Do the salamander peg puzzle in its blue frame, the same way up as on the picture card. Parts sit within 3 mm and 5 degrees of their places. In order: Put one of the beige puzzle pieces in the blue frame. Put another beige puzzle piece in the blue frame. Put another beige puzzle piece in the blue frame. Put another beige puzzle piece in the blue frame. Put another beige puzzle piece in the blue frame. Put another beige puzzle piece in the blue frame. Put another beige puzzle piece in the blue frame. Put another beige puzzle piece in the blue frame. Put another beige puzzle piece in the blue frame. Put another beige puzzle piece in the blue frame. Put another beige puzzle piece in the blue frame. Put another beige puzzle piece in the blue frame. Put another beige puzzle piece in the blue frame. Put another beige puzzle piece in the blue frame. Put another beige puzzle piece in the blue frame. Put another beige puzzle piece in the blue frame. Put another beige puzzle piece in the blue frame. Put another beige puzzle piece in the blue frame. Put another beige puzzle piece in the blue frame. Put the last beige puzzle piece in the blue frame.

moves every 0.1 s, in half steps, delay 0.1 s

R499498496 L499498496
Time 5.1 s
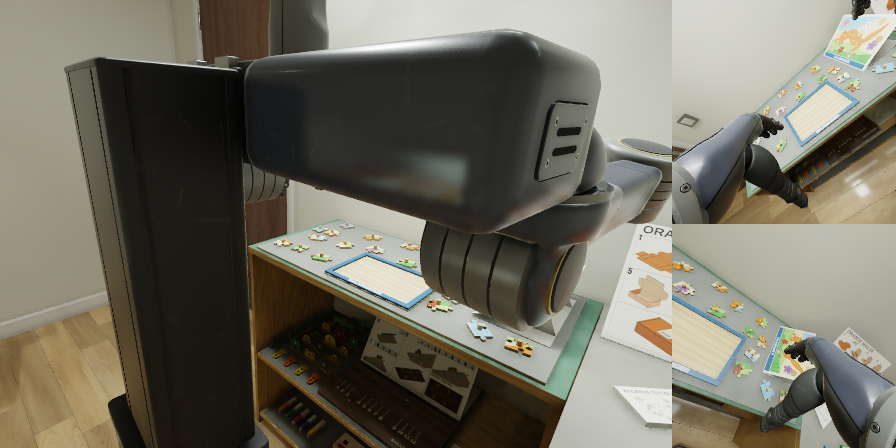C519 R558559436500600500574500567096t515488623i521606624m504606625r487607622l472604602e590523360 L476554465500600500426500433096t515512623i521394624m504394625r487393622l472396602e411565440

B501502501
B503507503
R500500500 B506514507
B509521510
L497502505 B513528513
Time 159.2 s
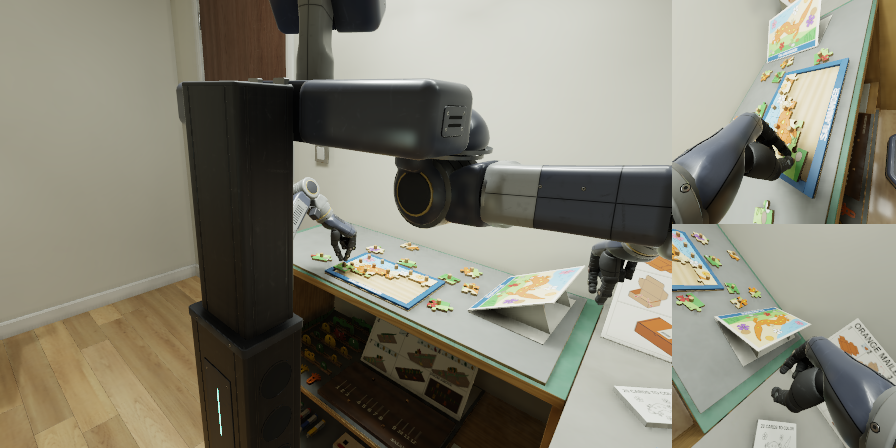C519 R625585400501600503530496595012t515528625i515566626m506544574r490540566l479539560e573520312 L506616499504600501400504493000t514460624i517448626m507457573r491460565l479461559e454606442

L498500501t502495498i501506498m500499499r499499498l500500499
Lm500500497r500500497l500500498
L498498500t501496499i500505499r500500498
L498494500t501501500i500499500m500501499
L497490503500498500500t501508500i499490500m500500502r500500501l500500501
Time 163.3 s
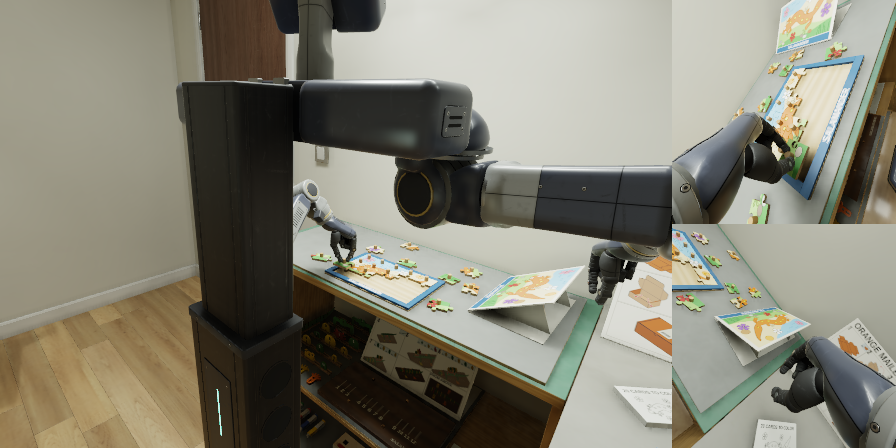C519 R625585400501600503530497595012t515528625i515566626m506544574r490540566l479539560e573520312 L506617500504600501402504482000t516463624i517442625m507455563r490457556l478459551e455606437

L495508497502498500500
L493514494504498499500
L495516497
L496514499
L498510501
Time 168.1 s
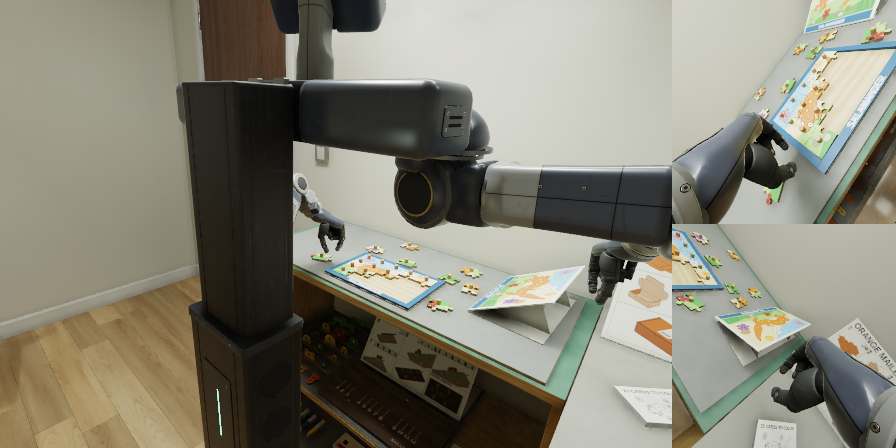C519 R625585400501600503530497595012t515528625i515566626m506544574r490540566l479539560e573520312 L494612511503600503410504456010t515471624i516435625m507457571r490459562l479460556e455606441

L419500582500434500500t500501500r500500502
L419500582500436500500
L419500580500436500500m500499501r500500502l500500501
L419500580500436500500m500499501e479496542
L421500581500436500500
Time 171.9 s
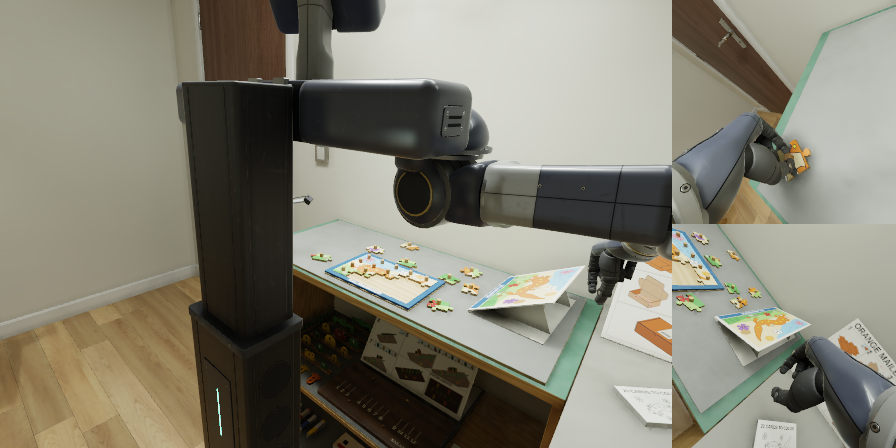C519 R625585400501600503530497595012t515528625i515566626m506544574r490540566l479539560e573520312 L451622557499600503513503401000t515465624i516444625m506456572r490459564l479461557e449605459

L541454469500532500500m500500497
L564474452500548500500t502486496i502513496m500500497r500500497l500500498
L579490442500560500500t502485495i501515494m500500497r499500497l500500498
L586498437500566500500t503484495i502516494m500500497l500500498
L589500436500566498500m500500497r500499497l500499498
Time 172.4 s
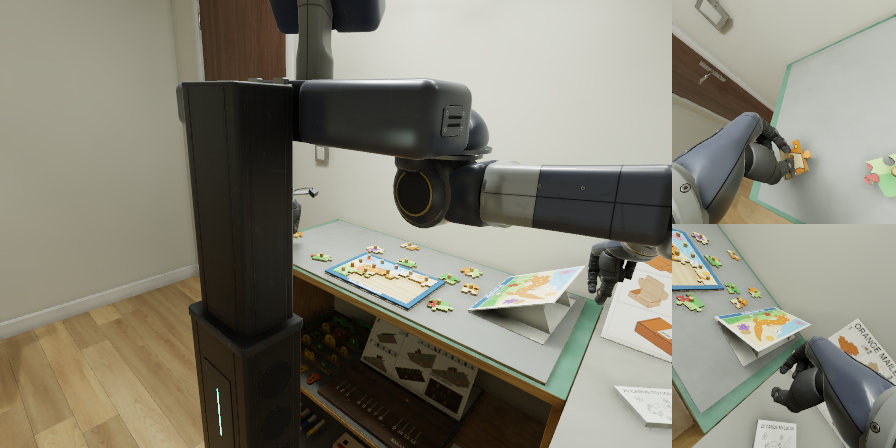C519 R625585400501600503530497595012t515528625i515566626m506544574r490540566l479539560e573520312 L465612547500600504478504402000t515464624i517443625m506456567r490460560l479461554e450605458

L591500437499568498500m500500497
L591500437498568500500e495500495
L591502437498568500500m500499498r499499498l500499499
L589500436499568498500
L591500435500568498500
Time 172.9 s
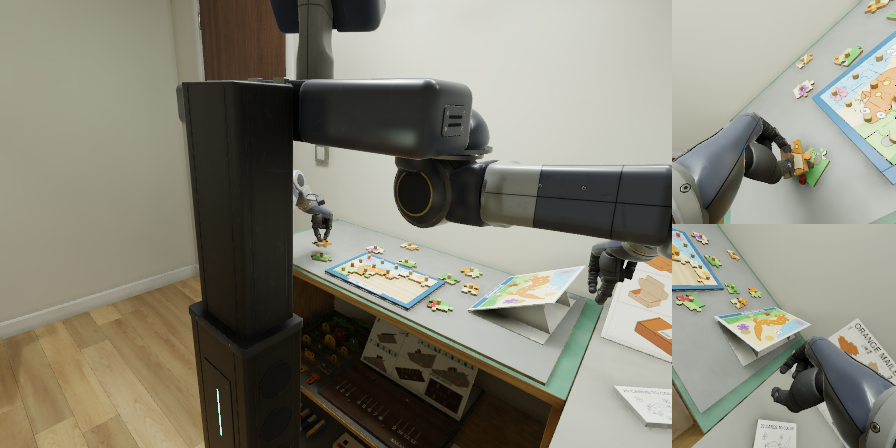C519 R625585400501600503530497595012t515528625i515566626m506544574r490540566l479539560e573520312 L490612530502600503424503435000t515464624i518443626m506456563r490459557l479459552e450606454

L589500436500566500500
L589500436498566500500t504484494r500499500
L591500437499566498500
L591500437499568498500
L589500436500568500500e508480572
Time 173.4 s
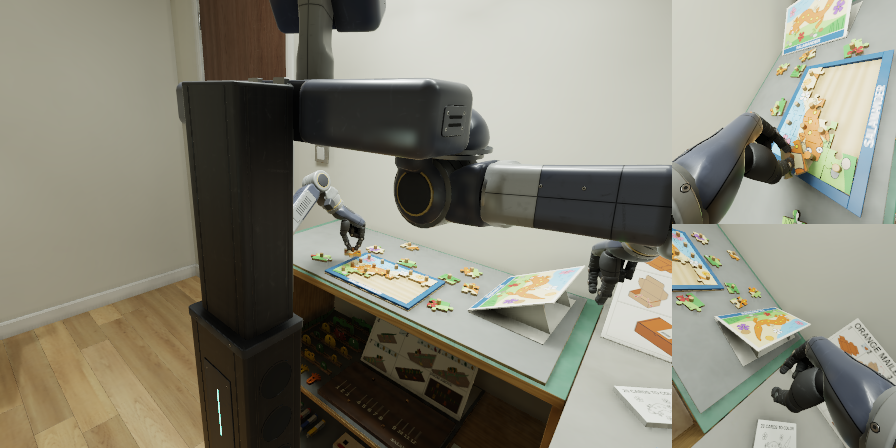C519 R625585400501600503530497595012t515528625i515566626m506544574r490540566l479539560e573520312 L516612512504600501400504494000t515464624i518443626m506455563r490458556l478459551e450604462

L589498436500566500500
L591498437499566498500t504485495i500517493
L588500438499564498500
L578504446499556498500
L563508456499546498500t504484494i503515494
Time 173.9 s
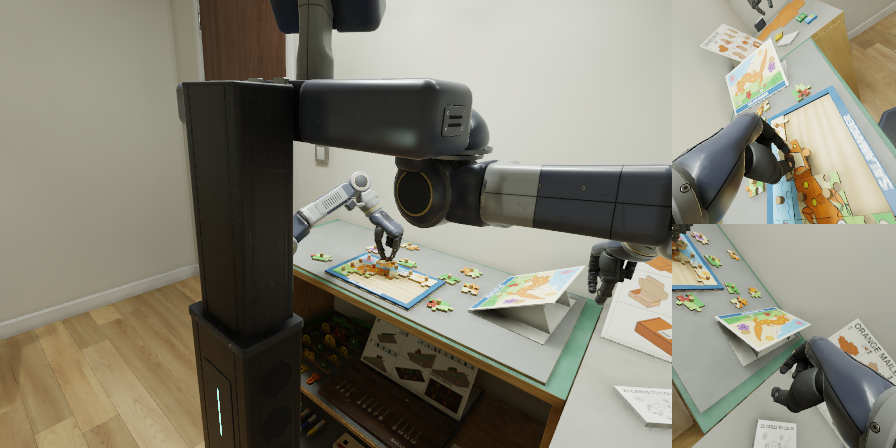C519 R625585400501600503530497595012t515528625i515566626m506544574r490540566l479539560e573520312 L541612494503600498416503555000t517464624i516443625m506455563r490457556l478459551e459597482

L538516475500528498500
L515520489500512498500
L501514496t500484494
L498508500
hold
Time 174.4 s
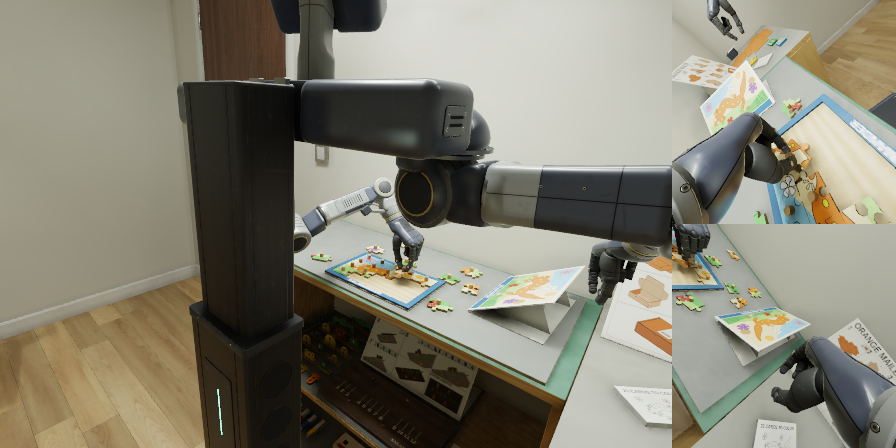C519 R625585400501600503530497595012t515528625i515566626m506544574r490540566l479539560e573520312 L550616487503600497432504573000t520464624i517443625m506455563r490457556l478459551e466593487

Lt498487496i501514495
L498500500t498493498i501509497r500499499l500499500
Lt498494498i501507497
hold
Lm500500501r500500501l500500501
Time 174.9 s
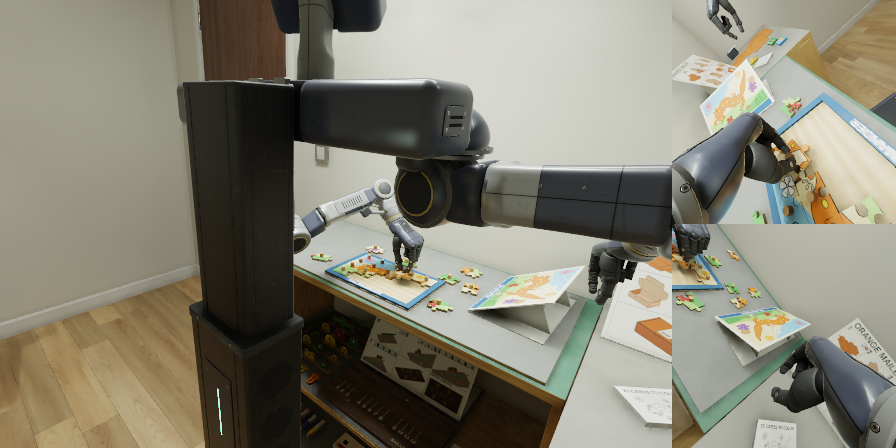C519 R625585400501600503530497595012t515528625i515566626m506544574r490540566l479539560e573520312 L551617487503600497432504573001t518465624i516443626m506455563r490457556l478458551e466593487

Li501507498
hold
Lt500492498i501508498l501500500
Li501509497r500500499
Lm500500499
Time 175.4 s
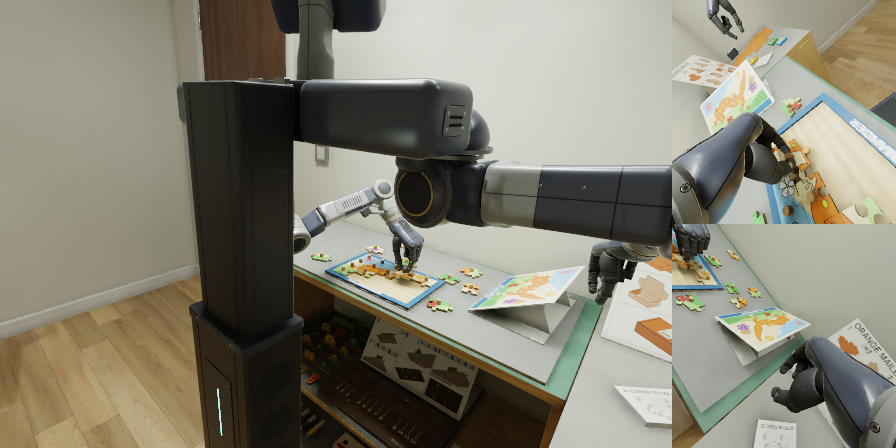C519 R625585400501600503530497595012t515528625i515566626m506544574r490540566l479539560e573520312 L550617487503600497432504573001t517465624i516442625m506455563r490457557l478458552e466593487

Lt500491497
L496498501i502509497
Lt500490497i502510497
hold
hold
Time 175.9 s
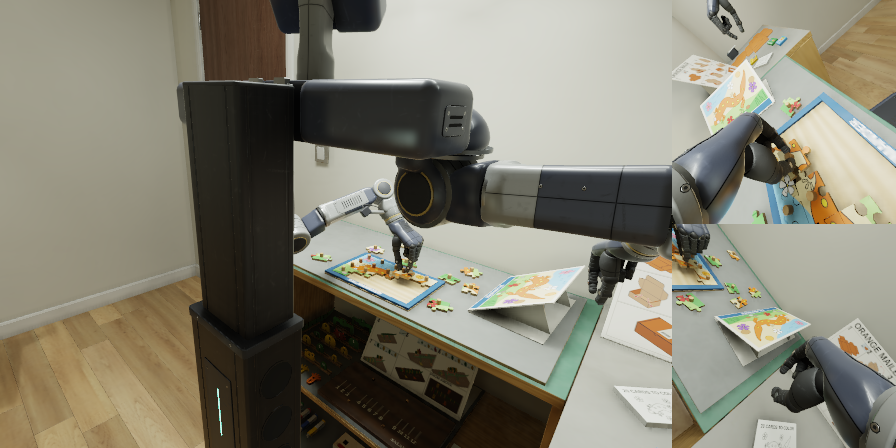C519 R625585400501600503530497595012t515528625i515566626m506544574r490540566l479539560e573520312 L550617487503600497432504573001t517465624i516443625m506455562r490457556l478458551e466593487

Lt500489497i501511496
hold
hold
hold
hold
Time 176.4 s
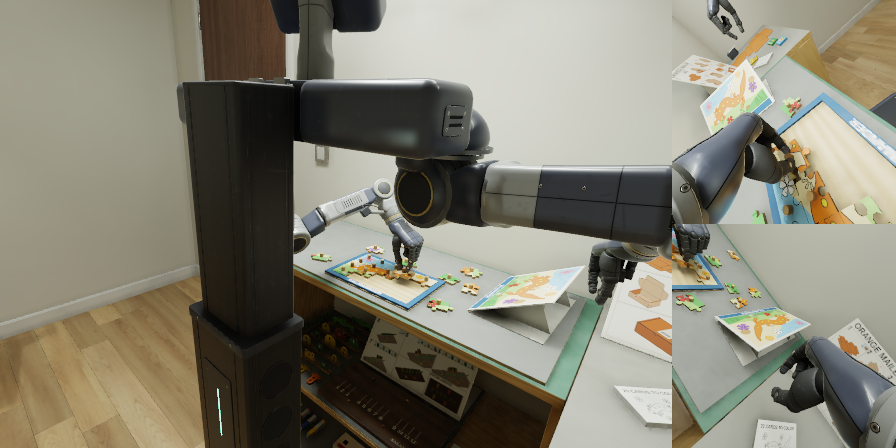C519 R625585400501600503530497595012t515528625i515566626m506544574r490540566l479539560e573520312 L550617487503600497432504573001t516465624i516443625m506455562r490457556l478458551e466593487

L496506501498504500500
L495510503498506500500
L497512503
L498512501500502500500
L498510500
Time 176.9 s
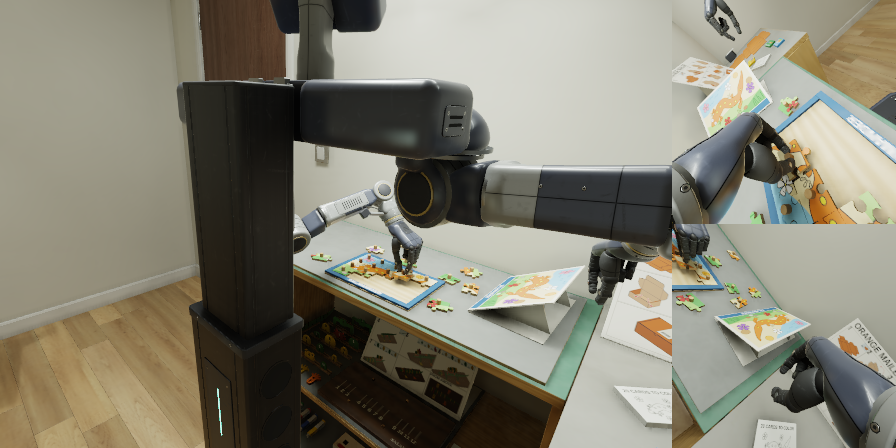C519 R625585400501600503530497595012t515528625i515566626m506544574r490540566l479539560e573520312 L550619488503600496434505575001t516465624i516443625m506455562r490457556l478458551e466593487

L498506500
L496506499
L496508499
L498510501
L498510501500502500500
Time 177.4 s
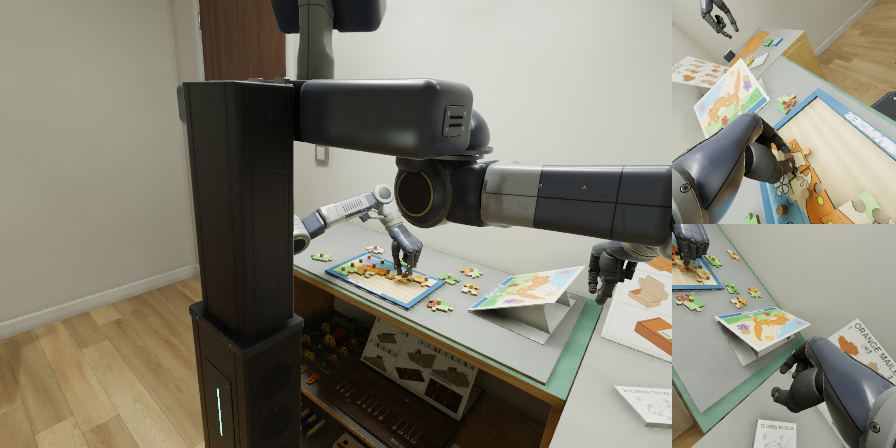C519 R625585400501600503530497595012t515528625i515566626m506544574r490540566l479539560e573520312 L550621488503600496434505575001t516465624i516443625m506455562r490457556l478458551e466594486

hold
L498500500
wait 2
Lt500494498i501506498
L498498500t500499500i500500501
L498496500t500502500i500498500
L498494500t500503500i500498500
L498488500t500504500i499497499
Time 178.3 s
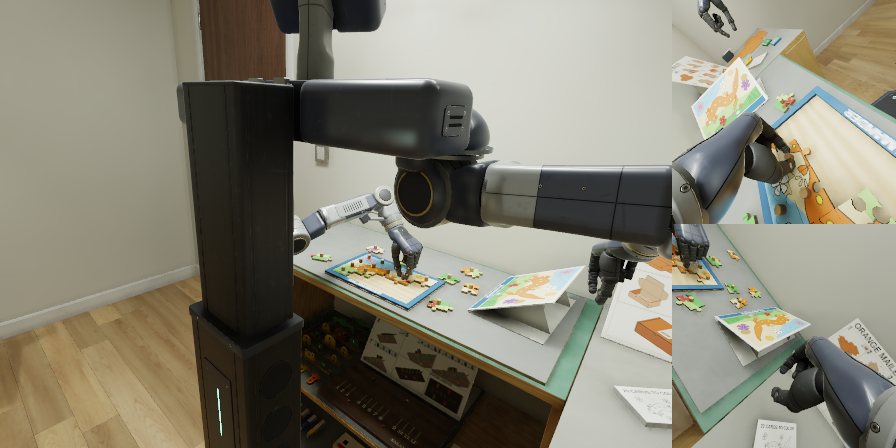C519 R625585400501600503530497595012t515528625i515566626m506544574r490540566l479539560e573520312 L550623488503600496435505576002t516466625i516442626m506455562r490457556l478458551e466594486

L498480500t500506500i499493500m500500502r500501502l500501501
L503466503500496500500i499494500m500501507r500500504l501503503
L515454506500490500500t500503500m500501505r500501504l500501503
L542460515500476500500t499501500m500502505l501502506
L570476524500460500500m500500505r500503504
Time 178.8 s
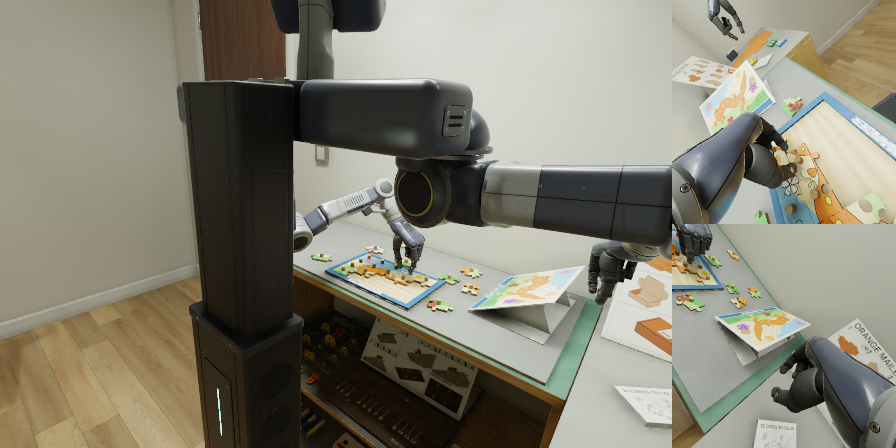C519 R625585400501600503530497595012t515528625i515566626m506544574r490540566l479539560e573520312 L552615489503600496432504573012t516472625i515435626m506457567r490457560l479460554e468592489

L589488531500448500500m500500505r500502504e540478514
L601496534500442498500m500499504r500501504l500500502e546476512
L606498538500438498500r500500502
L606498538502438499500m500499502r500500502l500500501
L604498537502438499500
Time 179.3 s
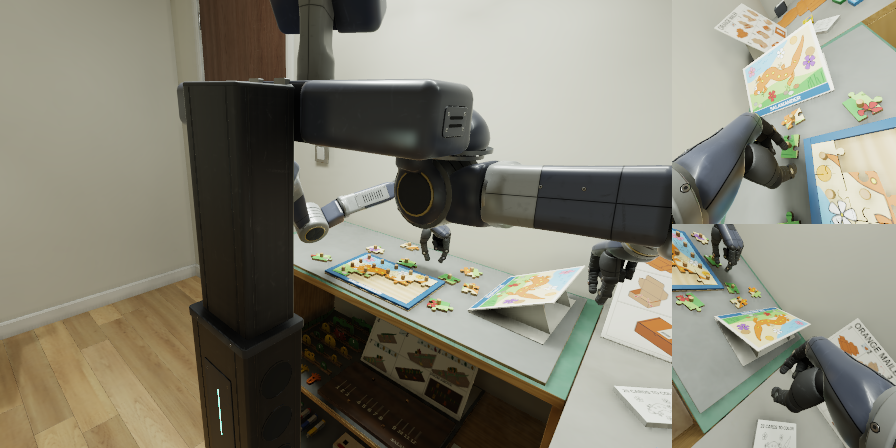C519 R625585400501600503530497595012t515528625i515566626m506544574r490540566l479539560e573520312 L577612497503600497406504533012t515473625i515434626m507457573r490460565l479461559e481585492

L601500534502440499500
L595502533500444498500
L583504530500450498500
L559514521502464499500
L536524513502478499500
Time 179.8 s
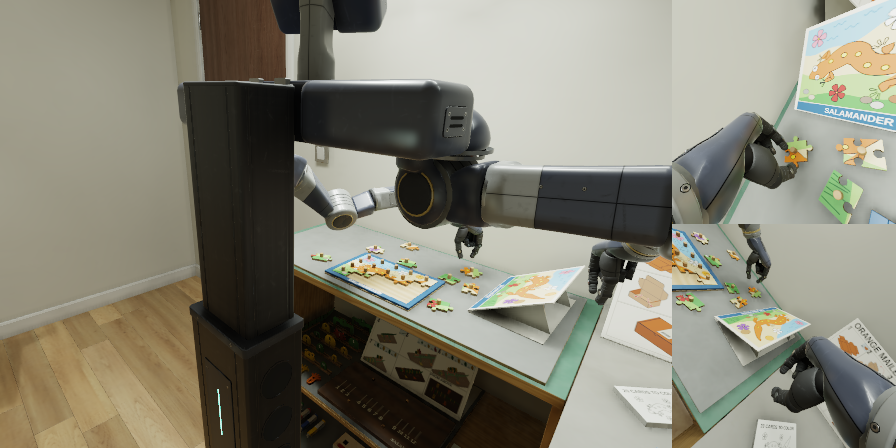C519 R625585400501600503530497595012t515528625i515566626m506544574r490540566l479539560e573520312 L604613506503600499402503481012t515473625i515434626m507456574r490460566l479461559e501573489

L515528508502488499500
L501526502
L498518501
L498508501
L496502499
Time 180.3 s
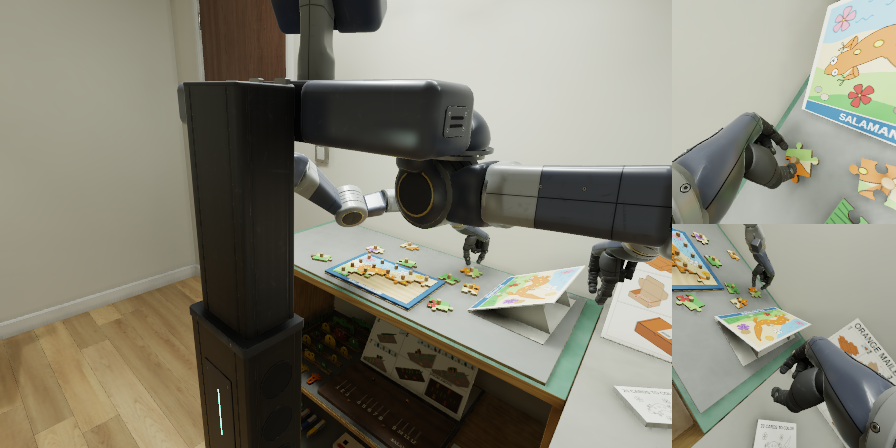C519 R625585400501600503530497595012t515528625i515566626m506544574r490540566l479539560e573520312 L610619508503600501405503470012t515473625i515434626m507456574r490460566l479461559e506571486

hold
hold
hold
L496512501
L494524500t500495500i501506500
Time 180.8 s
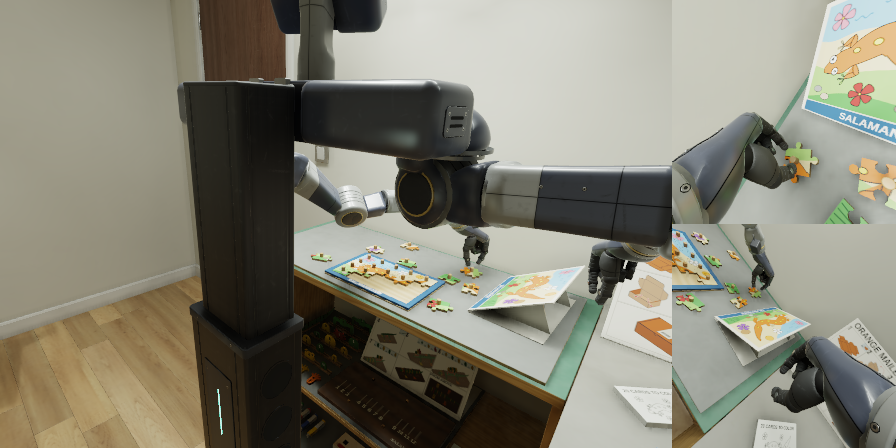C519 R625585400501600503530497595012t515528625i515566626m506544574r490540566l479539560e573520312 L610620508503600501405504470012t515473625i515434626m507456574r490460566l479461559e506571486

L496522499t500494500
L498512500t500494500i501507500
L498504500t500495500i500507500
Lt500495500i500506500
L496498499t500497500i500504500
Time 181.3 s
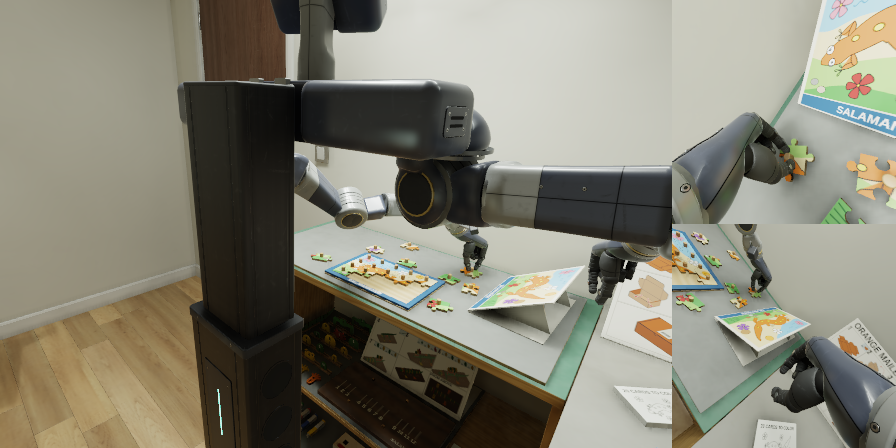C519 R625585400501600503530497595012t515528625i515566626m506544574r490540566l479539560e573520312 L610624508503600501405503470002t515466625i516442626m507456574r490460566l479461559e506572485

Lt501493498i502508497m500500499
Lt502487495i503514494m500500497r500500497l500500498
Lt502482493i503518492l501500497
L496496499m500500497r500500497
L496488499t502482494i503518493m500500497r500500497l501499497
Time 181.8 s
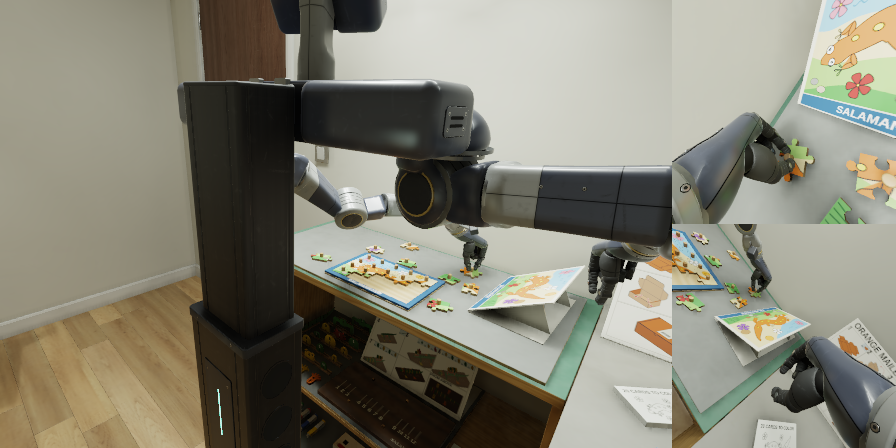C519 R625585400501600503530497595012t515528625i515566626m506544574r490540566l479539560e573520312 L609624508503600501405503470000t515465624i516444625m507456572r490460563l479461557e506572485

L496474499m500500497r500500497
L492454498500504500500m500500497l500500498
L484442498500510500500m500500497r500500497l500500498
L465454493500524500500e471506526
L447474489500538500500t505482494m500500497r500499497l500499498
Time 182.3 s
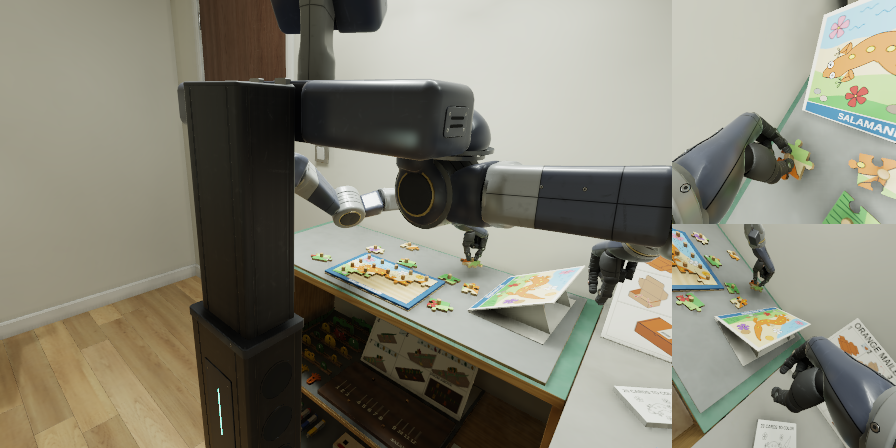C519 R625585400501600503530497595012t515528625i515566626m506544574r490540566l479539560e573520312 L607614508504600501403504476000t513464624i519444626m507456567r490460559l479460554e504572487

L434488485500548500500
L426496483498554500500m500500497l500499498
L423500480498558500500
L421500480500560500500t506483494m500499498r499499499l500499499
L417500479500562502500
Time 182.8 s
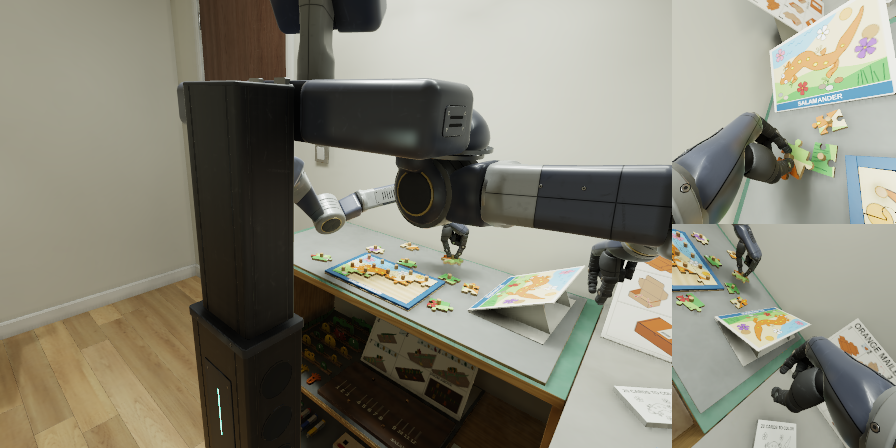C519 R625585400501600503530497595012t515528625i515566626m506544574r490540566l479539560e573520312 L589612503504600500403504524000t514464624i519444626m507456563r490459557l478459551e491579492

L414500480500564502500
L412502480498566501500r500498499
L410502479498568501500
L411500477500568502500e476498514
L411500477500566502500e478496515
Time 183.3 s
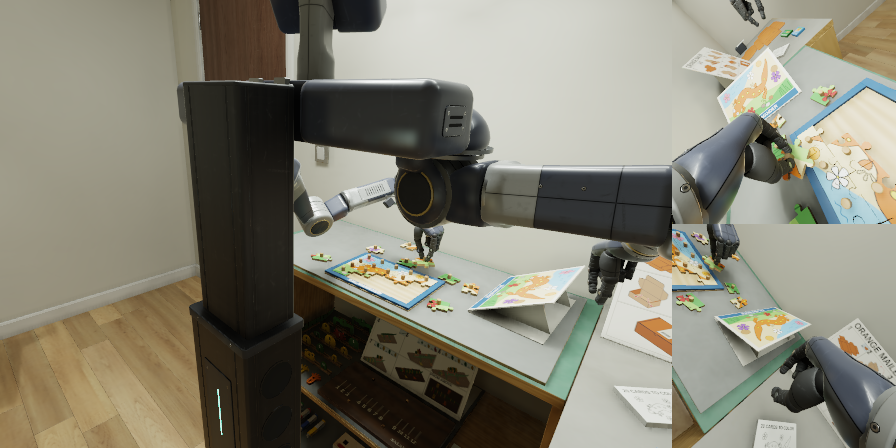C519 R625585400501600503530497595012t515528625i515566626m506544574r490540566l479539560e573520312 L566612498503600498435504576000t515465624i519444626m507455563r490457556l478458551e482582495

L410500479498566501500
L411502477498568501500t506482494
L413502478500566502500e474488520
L417500479500564502500e466474535
L428504484500554502500e468472535
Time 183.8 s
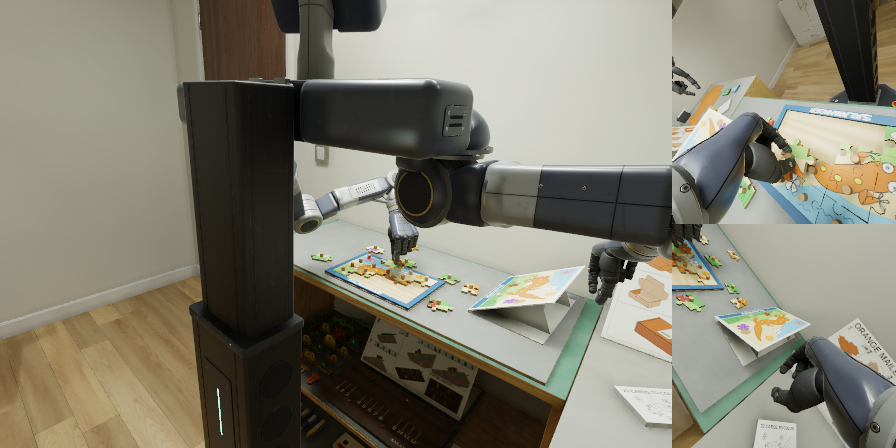C519 R625585400501600503530496595012t515528625i515566626m506544574r490540566l479539560e573520312 L542612492501600497491503600000t517465625i519444626m507455563r490457556l478458551e474582498

L443510488500540502500e474474528
L465516491500524502500e485482519
L485518496498512501500e493490511
L494516499e499492506
L498508501e499490506
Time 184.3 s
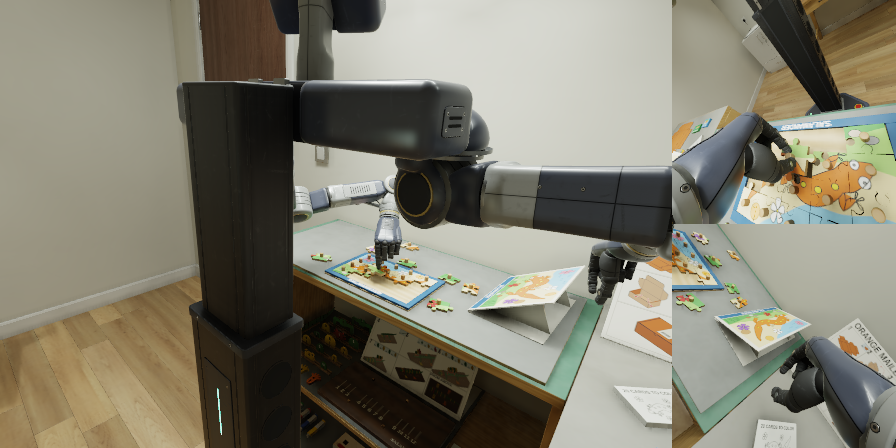C519 R625585400501600503530497595012t515528625i515566626m506544574r490540566l479539560e573520312 L532616489500600496518504598000t518465625i519444626m507455563r490457556l478458551e468577505

Le498490508
L496500499
Le498488508
L498500500
hold
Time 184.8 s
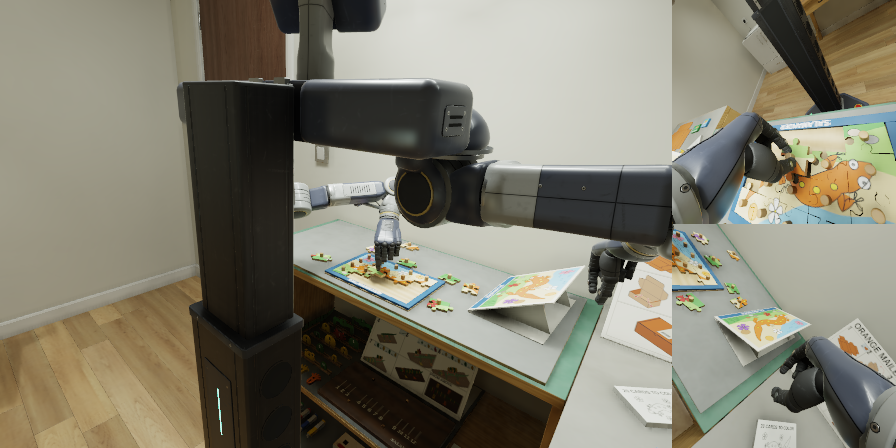C519 R625585400501600503530497595012t515528625i515566626m506544574r490540566l479539560e573520312 L532617489499600496518504598000t518465625i519444626m507455563r490457556l478458551e467574507

L498500500
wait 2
L500506498499494496500
L502512499498488491500e482510497
L500514500498490493500
L498512500
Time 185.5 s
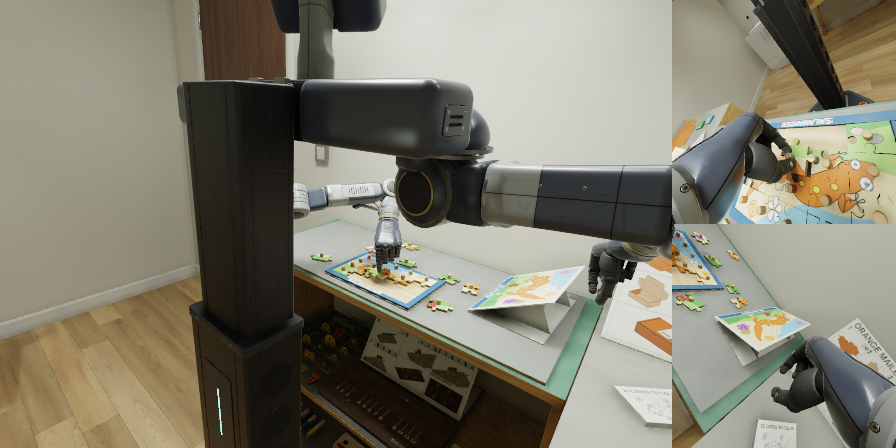C519 R625585400501600503530497595012t515528625i515566626m506544574r490540566l479539560e573520312 L533618489503600495514505599000t518465625i519444626m507455563r490457556l478458551e465575506

L496510499
L498508500
L498508500
L498508500
L498508500
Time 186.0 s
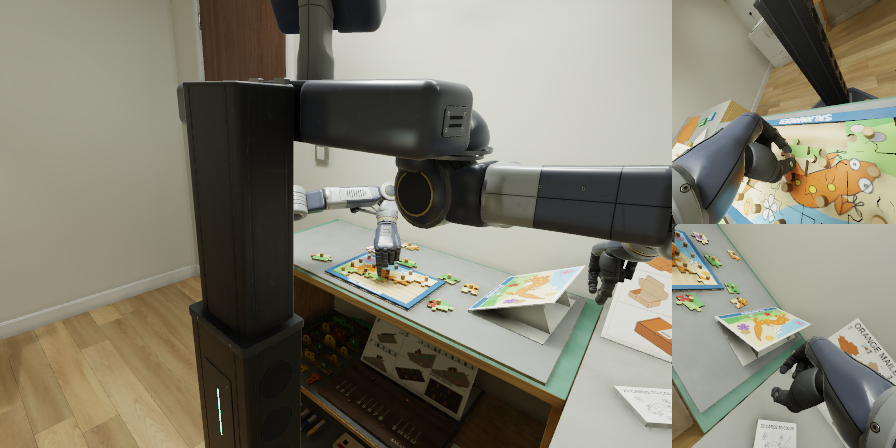C519 R625585400501600503530497595012t515528625i515566626m506544574r490540566l479539560e573520312 L533621489504600494512505599000t518465625i519444626m507455563r490457556l478458551e464576506

L496508499
L496506499
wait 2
L498500500t501491497i500509497
L498498500t500499500i500501500
L498496500t500502500i500499500
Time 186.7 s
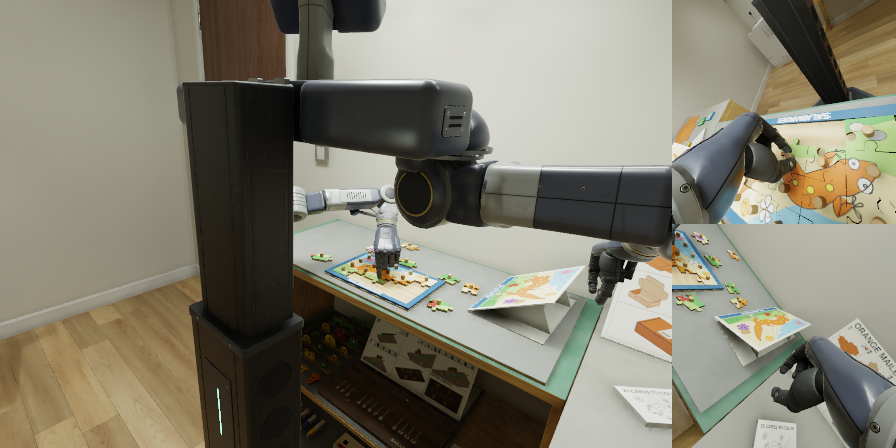C519 R625585400501600503530497595012t515528625i515566626m506544574r490540566l479539560e573520312 L533623489504600494512505599001t518465625i519444626m507455563r490457556l478458551e464577505

L498494500t500503500i500497500
L498488500t500503499i500497499
L498480500t500507499i499491499m500501503r500501502l500501501
L504466499500496500500t499505500i498493500m500501506r500503503l500501504
L519454497500488500500t498503500i497495500r500501505l500501503
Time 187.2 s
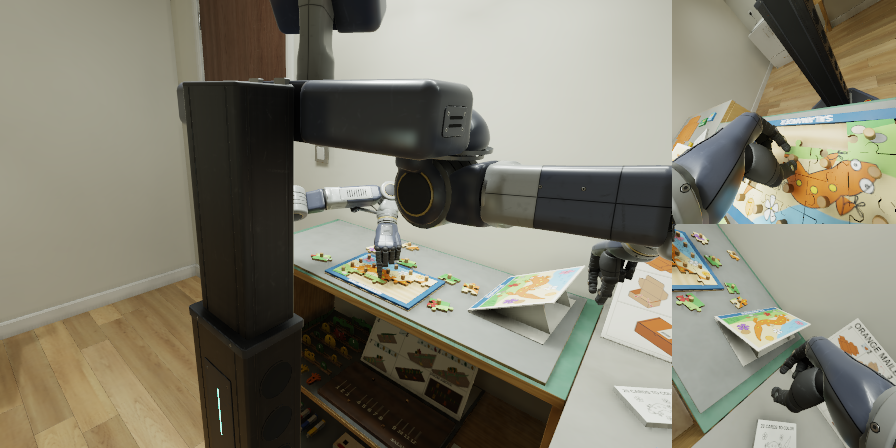C519 R625585400501600503530497595012t515528625i515566626m506544574r490540566l479539560e573520312 L533619489504600495512505599009t517471624i518437625m507455564r490458557l478459552e464576506

L550462492500470502500m500500506r500501503l501501505
L578478487500454502500m500500506r500499505e535490501
L597490486500444502500r500501505l500500503e540492496
L607494484500438500500r500501505l500500502e544496491
L612498483502434500500e545498487
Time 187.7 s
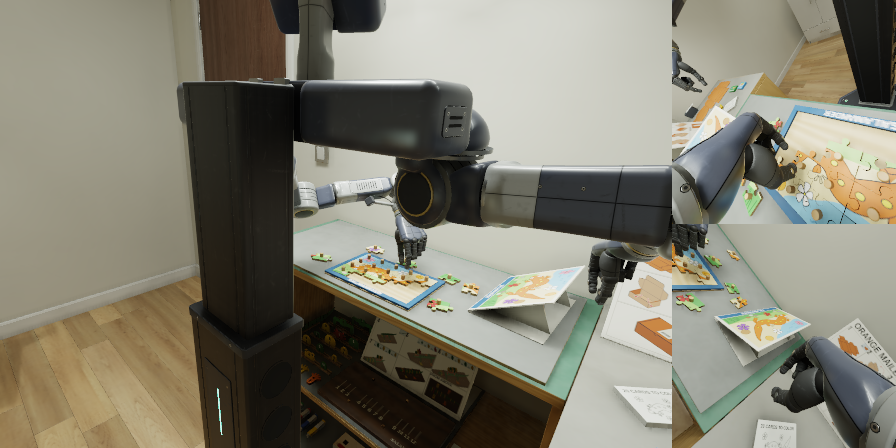C519 R625585400501600503530497595012t515528625i515566626m506544574r490540566l479539560e573520312 L553612486503600496474505596012t516472624i515434626m507456573r490459564l478460558e472573506

L612500483500432500500m500500501e547496485
L609498485500434500500l501500501
L607498484500436500500
L603500485500440498500
L594504487500444498500l500501501
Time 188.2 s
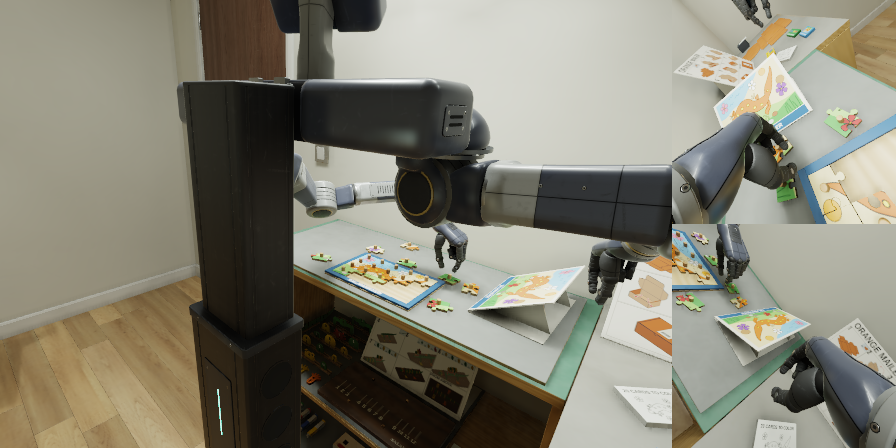C519 R625585400501600503530497595012t515528625i515566626m506544574r490540566l479539560e573520312 L583612482502600498423503564012t516472624i515434626m507456574r490460566l479460559e486571502

L571514489500456498500
L548522492500470498500
L521528497500484498500
L504528501
L498520501
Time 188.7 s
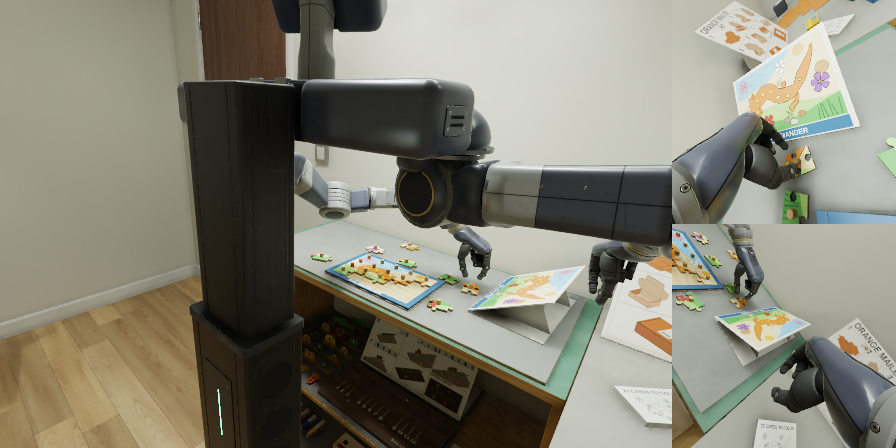C519 R625585400501600503530497595012t515528625i515566626m506544574r490540566l479539560e573520312 L598618480503600498408503538012t516472624i515434626m507456574r490460566l479461560e496570496

L498508500
L498502500
hold
hold
L496512501
L496524501t499496500i500505500e502502499
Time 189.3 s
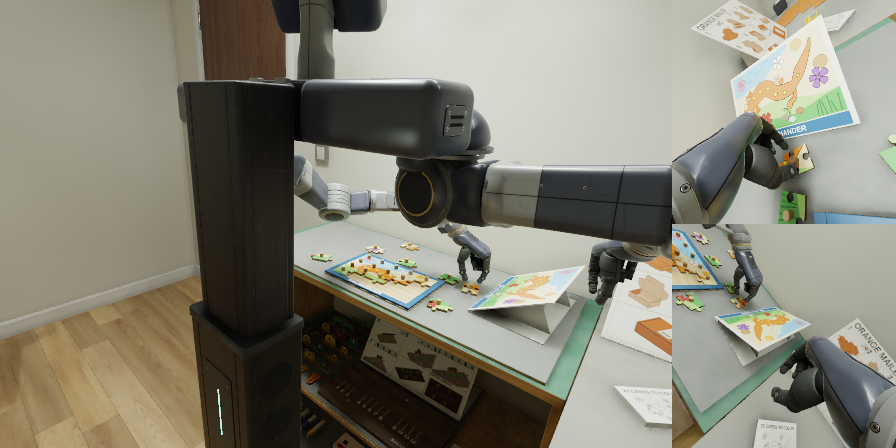C519 R625585400501600503530497595012t515528625i515566626m506544574r490540566l479539560e573520312 L598620480503600499408504538012t516472624i515434626m507456574r490460566l479461560e496571495

L498522501i500506500
L498512501t499496500i500506500
L496506499t500496500i500506500
Lt501496500i501506500
Lt501496500i501506500
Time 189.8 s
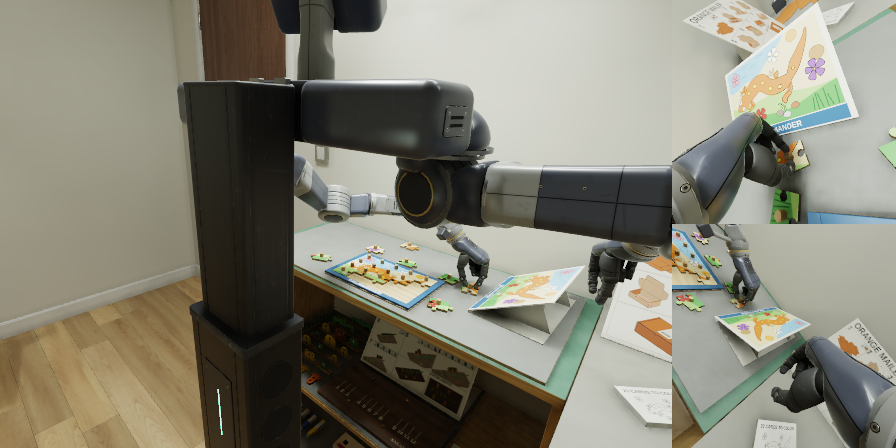C519 R625585400501600503530497595012t515528625i515566626m506544574r490540566l479539560e573520312 L598625480503600499408504538005t515468624i516441626m507456574r490460566l479461560e496572495

Lt501500500i500503499
Lt500493498i501508497m500500499r500500499l500500499
Lt501487495i502514494m500500497r500500497l501500497
L498496500t501482494i503517493
L498488500m500500497r500500497l501499497
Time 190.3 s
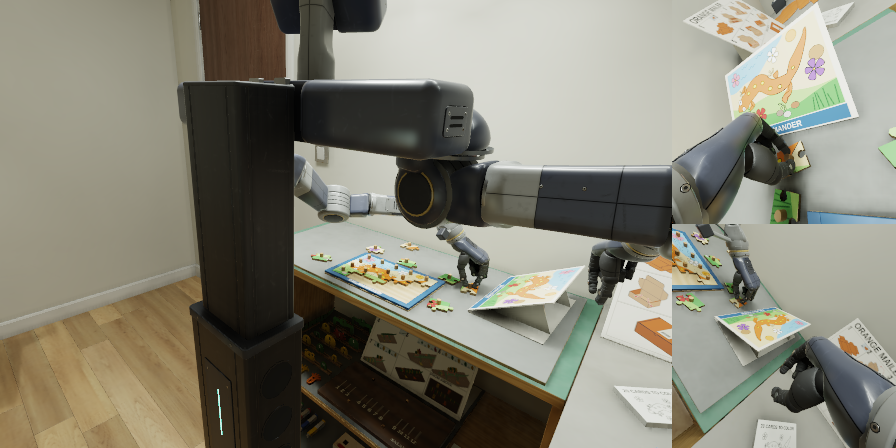C519 R625585400501600503530497595012t515528625i515566626m506544574r490540566l479539560e573520312 L598625480503600499408504538001t515466624i516444626m507456573r490460565l479461559e496572495

L496474499t502483494m500500497r500500497l501499497
L492456500500496500500m500500497r500500497
L487442501500492500500m500500497r500500497l500500498
L475454500500486500500m500500497r500500497l500500498
L461472500500476500500
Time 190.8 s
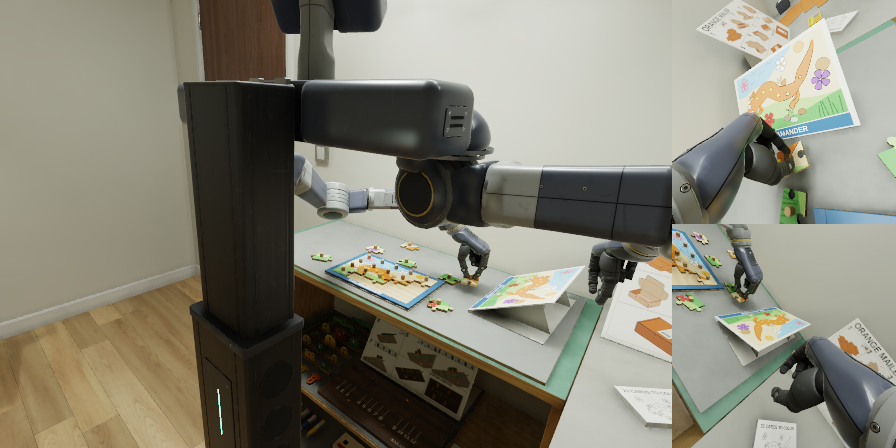C519 R625585400501600503530497595012t515528625i515566626m506544574r490540566l479539560e573520312 L597616480504600499407504536000t515466624i516445625m507456568r490460561l479460555e495570497

L449488499500468500500m500500497r500499497l500499498
L442496500500464502500e449522512
L440500499500460502500m500500497e449526505
L436500500500458500500m500499498r499499499l500499499e449532497
L430500499500454500500e449538489
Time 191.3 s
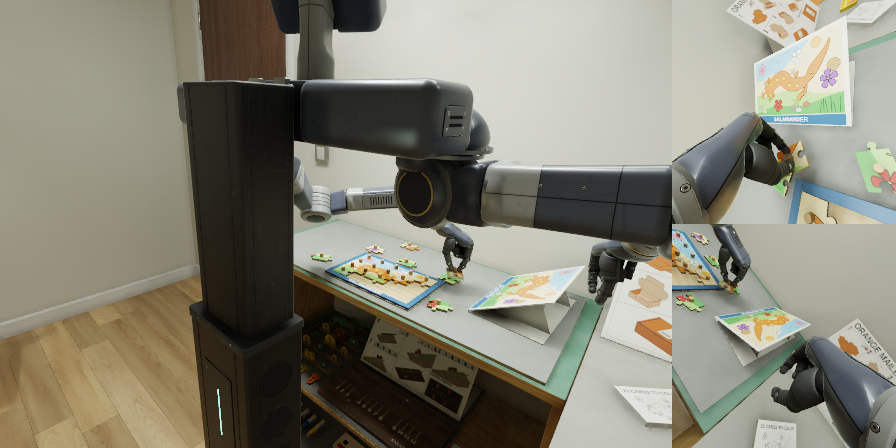C519 R625585400501600503530497595012t515528625i515566626m506544574r490540566l479539560e573520312 L586612480503600500401503510000t515466624i516445625m507456565r490459557l479459552e481576501

L424500499500450500500e451540481
L417500501500444502500m500500499r500498499
L411502502500438502500
L405502500500436502500
L405502500500436502500
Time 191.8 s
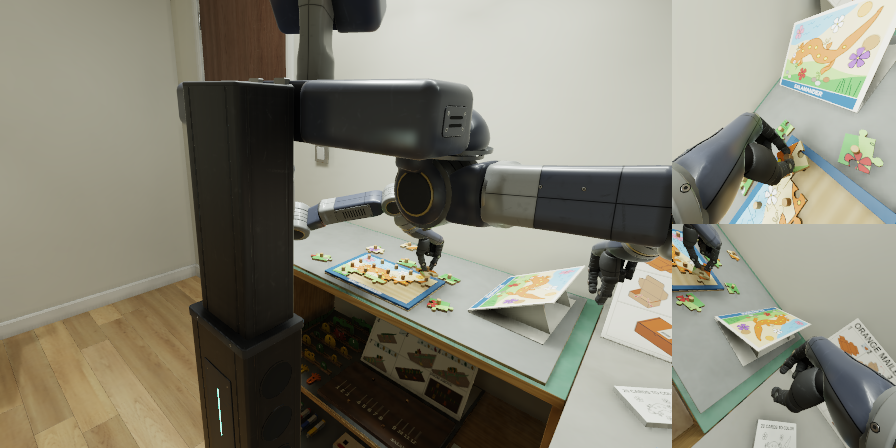C519 R625585400501600503530497595012t515528625i515566626m506544574r490540566l479539560e573520312 L563612480504600502410504457001t515466624i516445625m507455563r490457556l478458551e467588494

L415506501500444502500e471532460
L432512501501454502500e475522467
L456520501501472502500e484516475
L480524499499488504500e487510484
L492518500
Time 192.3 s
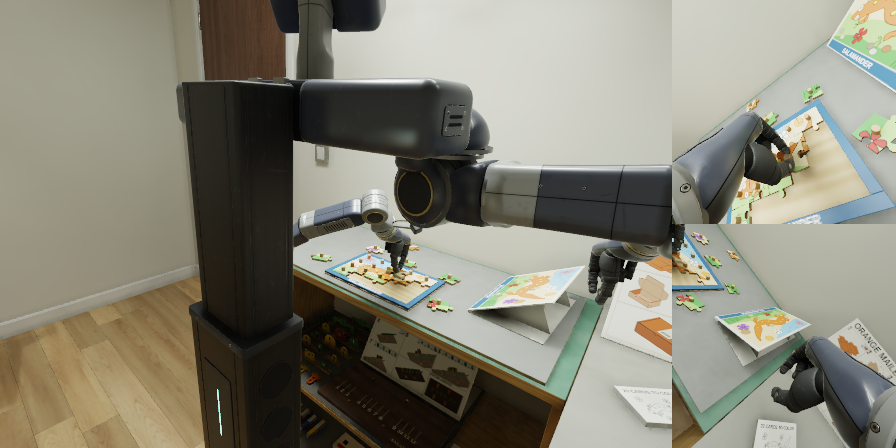C519 R625585400501600503530496595012t515528625i515566626m506544574r490540566l479539560e573520312 L544614481504600503439505421001t515466624i516445625m507455563r490457556l478458551e458597483

L496510499
hold
L498502500502500500500
hold
hold
